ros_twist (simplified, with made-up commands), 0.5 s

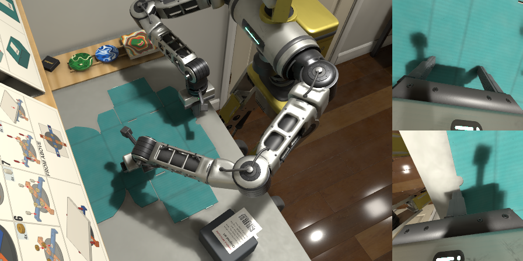R 260 -39 22, -1 0 -100, 100 4 -1, 0. L 502 63 17, 2 -39 -92, -100 -4 0, 100. Base. Camera 604 644 1037, -25 -50 -83, -90 43 2

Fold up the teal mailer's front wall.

right_twist: {linear: {x: 0.047, y: 0.001, z: 0.081}, angular: {x: 0.00, y: 0.00, z: 0.00}}
right_gripper: {position: 0.000}
left_twist: {linear: {x: 0.000, y: 0.000, z: 0.000}, angular: {x: 0.00, y: 0.00, z: 0.00}}
left_gripper: {position: 0.100}
cmd_vel: {linear: {x: 0.000, y: 0.000}, angular: {z: 0.000}}
